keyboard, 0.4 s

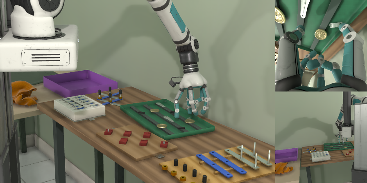R 233 574 1653, 17 95 -27, 98 -18 -3, 65, tips 0 -80 149, 80 -26 148, -12 -17 94, -13 18 147, -21 -7 147. Camera 634, 0 29 96, 100 -1 0

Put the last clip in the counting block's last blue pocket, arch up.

> x11 thumb 0 13 -1 index -5 2 0
